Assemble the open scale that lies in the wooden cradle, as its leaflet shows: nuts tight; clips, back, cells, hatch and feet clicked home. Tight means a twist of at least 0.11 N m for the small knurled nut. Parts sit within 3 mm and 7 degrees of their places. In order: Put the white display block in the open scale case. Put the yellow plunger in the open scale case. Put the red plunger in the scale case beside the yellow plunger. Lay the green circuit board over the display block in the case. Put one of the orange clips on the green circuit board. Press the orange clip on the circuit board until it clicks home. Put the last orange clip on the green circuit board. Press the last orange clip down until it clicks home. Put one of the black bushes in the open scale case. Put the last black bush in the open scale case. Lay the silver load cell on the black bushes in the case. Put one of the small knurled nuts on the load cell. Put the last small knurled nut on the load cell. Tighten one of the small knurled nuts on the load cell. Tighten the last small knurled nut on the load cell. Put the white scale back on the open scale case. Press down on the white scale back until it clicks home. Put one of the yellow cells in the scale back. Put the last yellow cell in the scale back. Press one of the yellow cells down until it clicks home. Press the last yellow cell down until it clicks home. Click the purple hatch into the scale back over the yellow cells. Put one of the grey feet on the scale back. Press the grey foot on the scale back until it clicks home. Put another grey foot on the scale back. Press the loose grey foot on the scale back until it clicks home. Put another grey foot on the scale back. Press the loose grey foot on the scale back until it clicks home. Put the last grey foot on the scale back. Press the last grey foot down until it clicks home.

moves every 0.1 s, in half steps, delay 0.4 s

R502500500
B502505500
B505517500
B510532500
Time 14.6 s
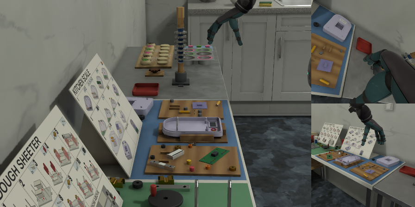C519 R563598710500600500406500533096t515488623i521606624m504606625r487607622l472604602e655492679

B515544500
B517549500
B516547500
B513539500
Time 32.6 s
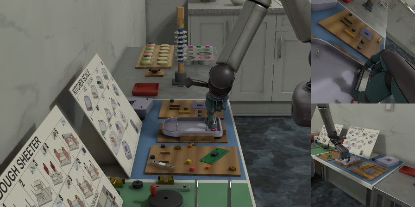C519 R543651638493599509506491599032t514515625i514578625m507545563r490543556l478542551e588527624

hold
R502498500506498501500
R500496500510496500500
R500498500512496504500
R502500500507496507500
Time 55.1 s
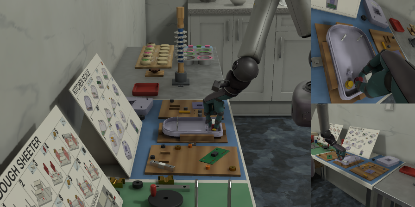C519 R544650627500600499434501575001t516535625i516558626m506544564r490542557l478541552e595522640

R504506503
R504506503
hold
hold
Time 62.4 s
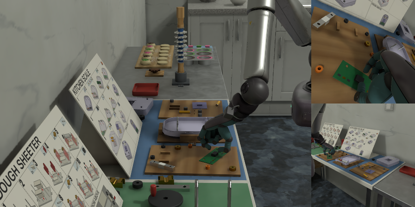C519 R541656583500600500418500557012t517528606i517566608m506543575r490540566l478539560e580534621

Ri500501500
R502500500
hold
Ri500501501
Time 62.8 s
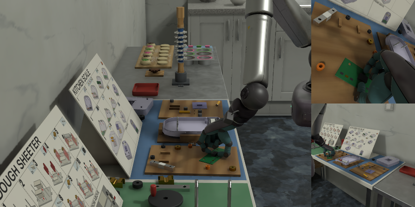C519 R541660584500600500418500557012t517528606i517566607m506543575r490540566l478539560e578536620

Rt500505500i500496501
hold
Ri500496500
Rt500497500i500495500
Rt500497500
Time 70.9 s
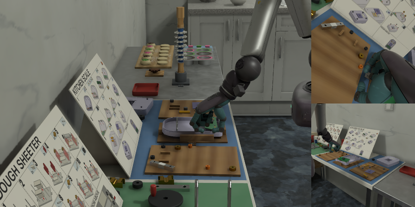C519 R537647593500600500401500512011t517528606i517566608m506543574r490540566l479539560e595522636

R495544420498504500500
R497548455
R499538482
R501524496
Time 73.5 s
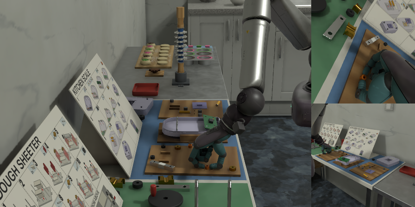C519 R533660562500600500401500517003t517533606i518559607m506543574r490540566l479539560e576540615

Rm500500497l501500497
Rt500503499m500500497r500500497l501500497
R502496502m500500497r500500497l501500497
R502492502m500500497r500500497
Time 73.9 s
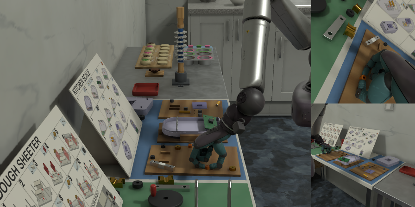C519 R533660562500600500401500517002t517533606i518558608m506543574r490540566l479539559e576540615

R502478502t500503499i500497499m500500497r500500497l500501498
R503460505m500500497
R503444519
R506434541502502500500m500501498r500501499l500501499
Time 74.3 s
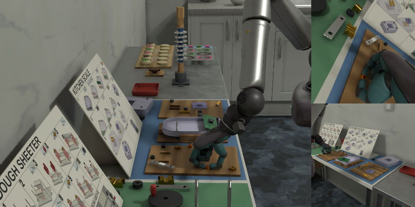C519 R533660562500600500401500517001t518534606i519557607m507543570r490540562l479539555e576540615

R509440572502504502500
R512454601502508502500
R513474624500510502500m500500499r499501499e549454560
R513486634500510502500e545460560
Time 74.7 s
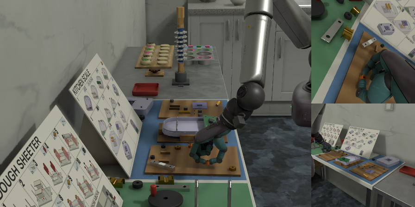C519 R533655563500600500401500517001t518534606i519557607m507543566r490540559l479540553e578536617

R514496638502510502500e544466556
R514498638502510502500
R517500636501510504500
R514500638501510504500
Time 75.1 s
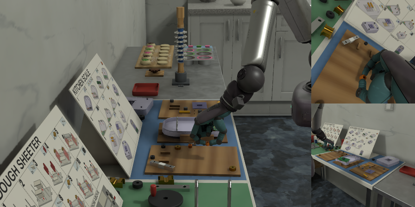C519 R534647578499600500402499521001t518534606i519557607m507544565r490541558l479541553e587527626

R514504628501508504500
R513508611502508502500
R511514583
R508520552500504500500
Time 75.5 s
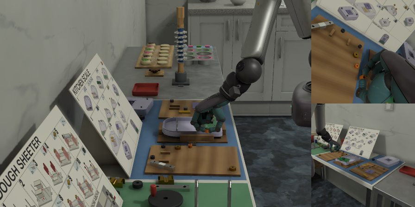C519 R536647601497600501404497526001t518534606i519557607m507544564r490542558l478541553e594522635

R506520527
hold
hold
hold
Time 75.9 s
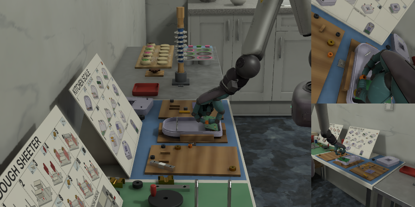C519 R538648620495600502405495530001t518534606i519557607m507544564r490542558l478541553e599519640

hold
R502500500
R500502500502500500500
R500504502
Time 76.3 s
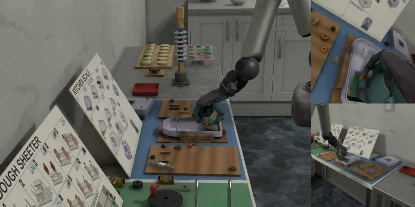C519 R539650623496600501405495531001t518534606i519557607m507544564r490542558l478541553e597521642

R502506502
R502506502
R502506500
R502506500
R502506500
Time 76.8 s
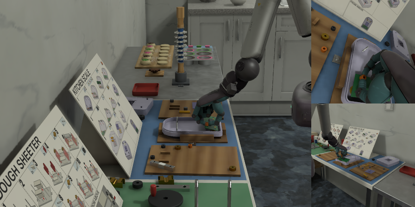C519 R538651623496600502405495531001t518534606i519557607m507544564r490542558l478541553e596521642

hold
hold
hold
hold
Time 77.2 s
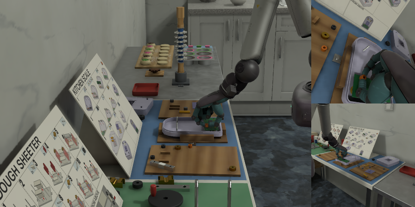C519 R538652623496600502405495531001t518534606i519557607m507544564r490542558l478541553e594522642

Rt500501500i500499500
Rt500499500i500501500
Rt500496501i500503500
Rt500494501i499505500
Rt500494500i499507500m500499504r500500502l500499502
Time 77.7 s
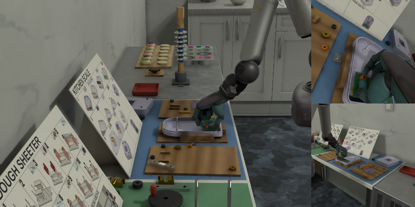C519 R538653623496600502405495531001t518534606i518557607m507544564r490542558l478541553e594522642

Rt500498500i499505500m500500506l501498503
Rm500500506r500499506l501497503
Rm500500506l501498503
Rr500499505l500500502
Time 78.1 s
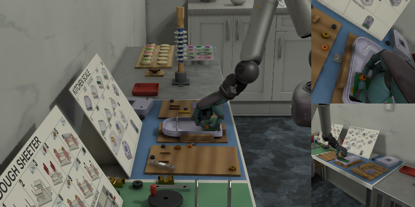C519 R538653623496600502405495531007t517531607i518561607m507544564r490542558l478541553e594522642

R504496501r500500502l500500501
R504490501r500500502l500500501
R502482500r500500501l501500501
R500480502
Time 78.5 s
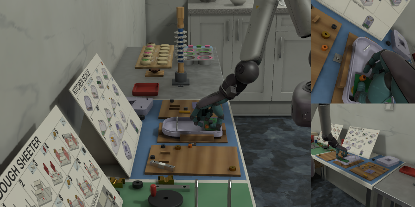C519 R538653623496600502405495531011t517528607i517566607m507544571r490540563l479538556e594522642

R495480503l500501501
R483484507497498495500
R474492512495498491500
R476498510l500500501
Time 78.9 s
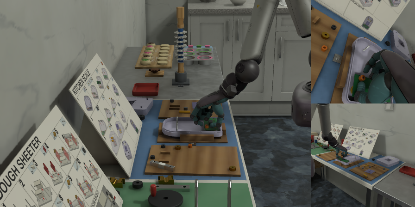C519 R538652623496600502405495531011t518528607i517566607m507543574r490540566l479538558e595522642

R487504506
R495508503
R502514502
R502516502
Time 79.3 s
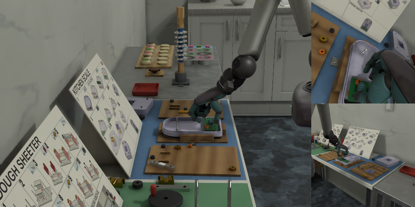C519 R536649624498600501405497531011t518528607i517566607m507543574r490540566l478539559e598520642

R502518500498500500500
R502522500
R502526500
R502532502t501498503
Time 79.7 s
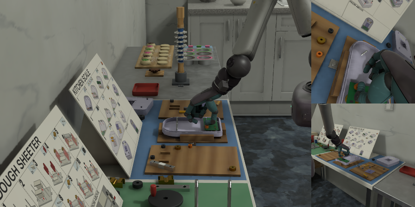C519 R534651625500600500405500530011t518528607i517566607m507543574r490540566l478539560e596521643

R500534502
R497532504
R497528504t502496507
R495508503t502495508
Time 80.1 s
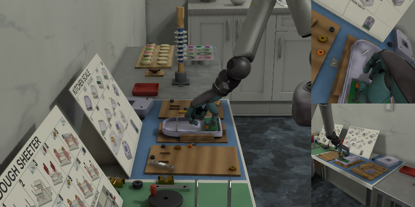C519 R534652624500600499405500530009t517530603i517566607m507543574r490540566l478539560e594522643

R495486503t502494509
R495468503t502493509
R500458502t502494507
R504464501t501496504
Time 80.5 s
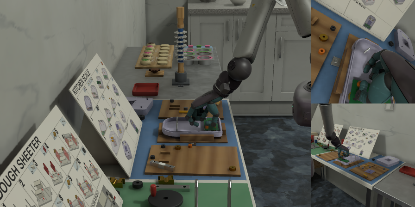C519 R535653624500600499405500530008t516531600i517566607m507543574r490540566l478539560e593523644

R504476499t499502498
Rt499504496
R502496500
hold
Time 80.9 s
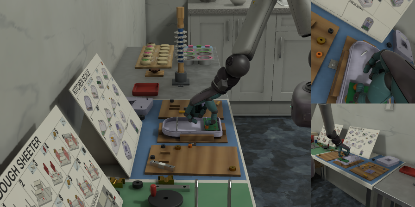C519 R534649625500600499405501530015t518525610i517566607m507543574r490540566l478539560e598520643

hold
hold
R496498489500504500500
R488498472500508500500
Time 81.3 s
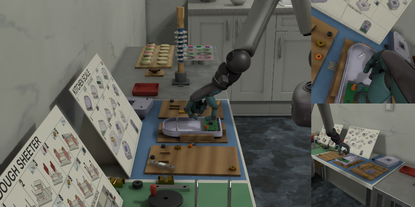C519 R534646624500600500405500530012t518528607i517566607m507543574r490540566l478539560e601519642

R476500446500512500500
R468500424500518500500
R462506407500522500500
R461514401500526500500
R467530414500522500500
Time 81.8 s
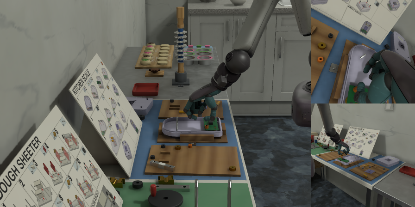C519 R533646622500600500406500533012t518528607i517566607m507543574r490540566l478539560e600519641

R476544435500516500500
R486548463500510500500
R493542483
R499528494
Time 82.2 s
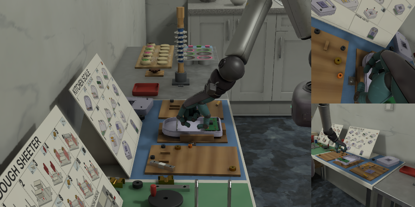C519 R526648607500600500410500545012t518528607i517566607m507543574r490540566l478539560e591524636

hold
hold
hold
hold
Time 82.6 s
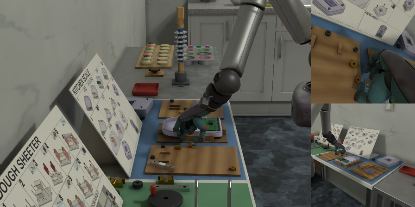C519 R523655600500600500413500550012t518528607i517566607m507543574r490540566l478539560e581531629

R502508502
R504518503500498500500
R504522503
R504520501
hold
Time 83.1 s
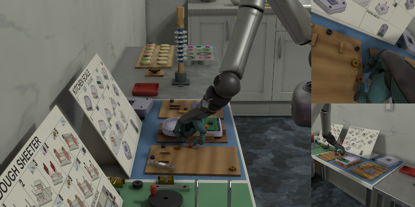C519 R523657600500600500413500550012t518528607i517566607m507543574r490540566l478539560e580532629

hold
R502500502i500499500
Rt500504498i501495498m500500499r500500498l501501499
Rt500509497i501491497m500500497r500500497l501500497
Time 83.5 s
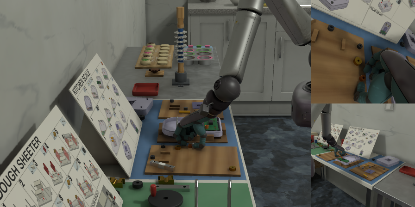C519 R523660600501600500413500549012t518528607i517566607m507543574r490540566l478539560e578534628

Rt500509497i501492497r500500497l501500497
Rt500501501i500498502m500500502r500500501l500500501
Rt500495502i499502502
Rt500498500i500500501m499500500r500501500l500500501
Rt500501499i500497499m500500497r500500497l501500497
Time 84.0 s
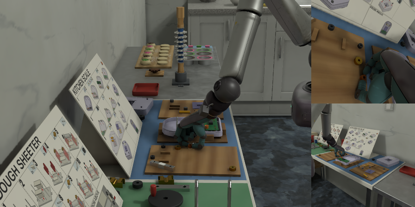C519 R523660600500600500413500549003t518534604i519559605m507543572r490540564l479539558e578534628

Rt500504499r500500497l501500497
Rm500500497r500500497
R502496500i500498500m500500497r500500497l500500498
R502492500t500503500i500497500m500500497l500500498
